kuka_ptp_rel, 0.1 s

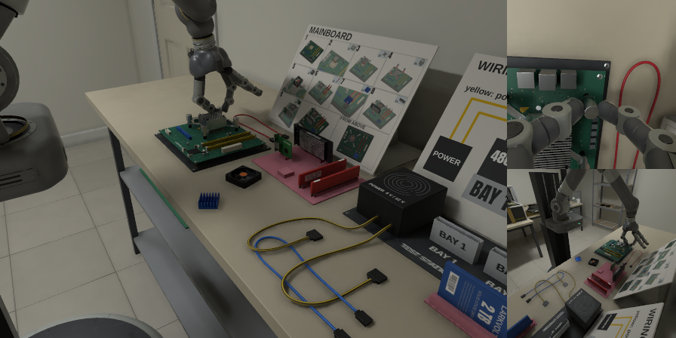R joints -21 32 4 104 -20 40 18, 598 224 60, 17 1 -99, 98 6 17, 13, tips 0 -20 176, 30 122 160, 0 16 178, -30 120 161. Torso joints 699. Camera 143 -760 434, 44 76 -47, 86 -51 -2

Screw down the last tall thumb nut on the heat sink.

PTP_REL {A1 -3.54, A2 0.64, A3 -3.63, A4 -1.11, A5 0.61, A6 1.88, A7 9.51}
GRIP(0.0)
SET_index({index_x 0.0, index_y -3.6, index_z 2.9})
SET_ring({ring_x 0.0, ring_y -3.6, ring_z 2.5})
